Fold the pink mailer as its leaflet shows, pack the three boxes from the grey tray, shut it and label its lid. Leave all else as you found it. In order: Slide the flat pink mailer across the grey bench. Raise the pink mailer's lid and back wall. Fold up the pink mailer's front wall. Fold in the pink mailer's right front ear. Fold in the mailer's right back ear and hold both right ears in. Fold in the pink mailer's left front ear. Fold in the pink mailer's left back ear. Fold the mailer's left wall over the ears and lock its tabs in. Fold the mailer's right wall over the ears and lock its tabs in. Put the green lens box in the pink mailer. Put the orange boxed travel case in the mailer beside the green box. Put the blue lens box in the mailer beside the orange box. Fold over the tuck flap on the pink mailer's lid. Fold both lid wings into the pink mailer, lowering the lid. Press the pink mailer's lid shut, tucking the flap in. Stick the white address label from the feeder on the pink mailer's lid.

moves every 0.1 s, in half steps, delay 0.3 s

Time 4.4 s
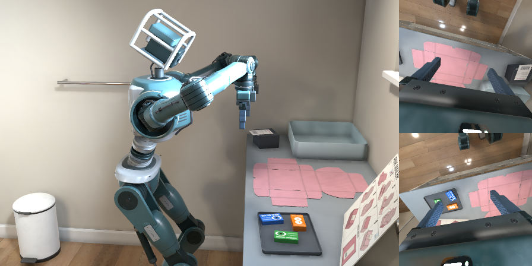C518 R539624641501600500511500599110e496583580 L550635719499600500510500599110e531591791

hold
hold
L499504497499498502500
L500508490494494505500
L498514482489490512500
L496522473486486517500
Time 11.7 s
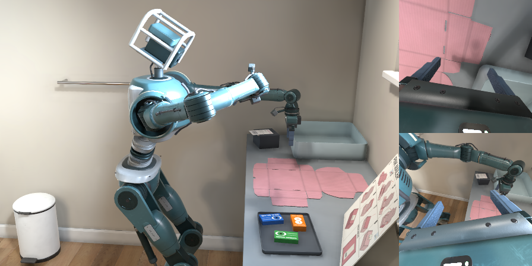C518 R550608682498541591597479512110e499593578 L605678743500600500511500599110e540626780

R645506423568578600500
R644538400571578602500
R632572382571580602500
R615606375569582601500
R593626406558576593500e526520515
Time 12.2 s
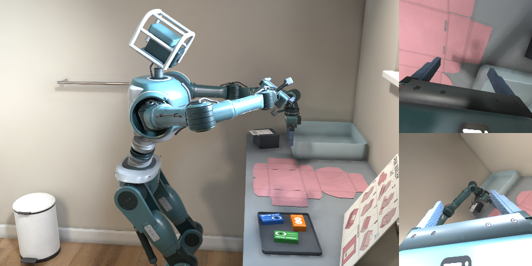C518 R584600673548502588567564462110e500600576 L605678743500600500511500599110e540626780

R577628475536560578500e557518541
R559618541515542563500e582508571
R541610574506530555500e587506586
R523604572511534558500e577510589
R511592551528550565500e563518582
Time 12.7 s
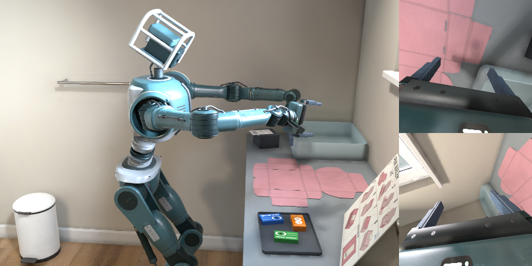C518 R612626649586524545475597496110e505605579 L605678743500600500511500599110e540626780

R498576530542568570500e550526573
R485568519547576569500
R470564511542576565500
R465558495534574560500e521530541
R463554472526572554500e514534529
